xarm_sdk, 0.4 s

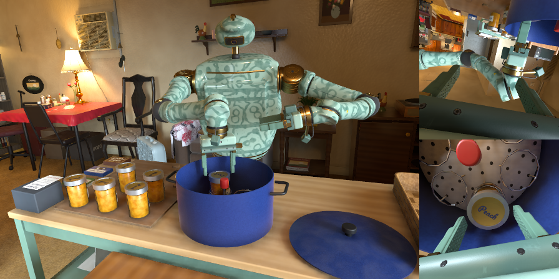R 539 1 907, -3 -1 -100, 36 -93 0, 80. L 446 141 1044, 9 -98 -17, 100 9 1, 96. Base. Camera 1424 200 1282, -93 -24 -28, -23 97 -5
right.set_servo_cartesian([539.0, 1.1, 907.2, 179.9, 1.8, 21.1])
right.set_gripper_position(622)
left.set_servo_cartesian([446.0, 140.8, 1043.8, 177.3, 80.1, 92.3])
left.set_gripper_position(745)
base.move(0.0, 0.0, 0.0)

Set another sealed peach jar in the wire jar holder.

right.set_servo_cartesian([533.8, -52.2, 962.4, 180.3, 1.4, 16.2])
right.set_gripper_position(676)
left.set_servo_cartesian([445.8, 140.8, 1043.9, 177.3, 80.1, 92.3])
base.move(0.0, -0.2, 0.0)
